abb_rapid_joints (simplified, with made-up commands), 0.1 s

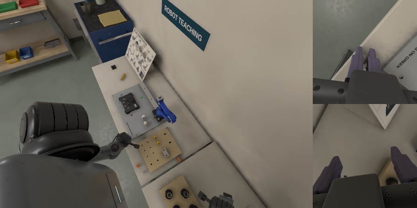R joints 13 40 -56 120 17 -103 90, 395 -228 974, 33 -38 -86, -77 -64 0, 94. L joints -48 6 -4 111 31 -69 98, 81 330 780, -13 22 -97, 86 51 0, 12. Torso joints 577. Base. Head 61 61. Camera 191 57 1692, 23 42 -88, 88 -48 0
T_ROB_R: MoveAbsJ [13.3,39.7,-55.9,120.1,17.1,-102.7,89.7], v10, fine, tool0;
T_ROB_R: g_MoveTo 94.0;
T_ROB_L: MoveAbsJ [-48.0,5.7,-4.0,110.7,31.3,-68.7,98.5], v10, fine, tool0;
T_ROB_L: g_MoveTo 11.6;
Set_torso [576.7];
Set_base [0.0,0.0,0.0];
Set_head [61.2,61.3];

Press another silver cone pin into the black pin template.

T_ROB_L: MoveAbsJ [-49.3,7.4,-4.8,114.4,33.6,-71.3,97.7], v150, fine, tool0;
T_ROB_L: g_MoveTo 0.0;
Set_base [0.0,0.1,0.0];
